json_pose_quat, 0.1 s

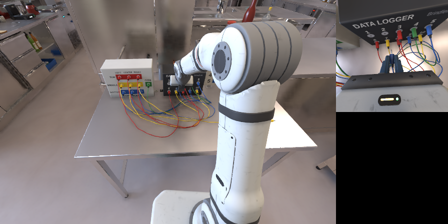R 648 121 119, 51 2 -86, 3 -100 0, 12. Base. Head 3 46. Camera 4 155 591, 70 4 -72, 5 -100 0
{"arm": {"position": [0.648, 0.121, 0.119], "rotation": [0.006, -0.964, -0.016, -0.265], "gripper": 0.012}, "base": [0.000, 0.000, 0.000], "head": [0.054, 0.798]}

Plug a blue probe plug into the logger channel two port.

{"arm": {"position": [0.671, 0.134, 0.112], "rotation": [0.014, -0.963, -0.046, -0.265], "gripper": 0.000}}
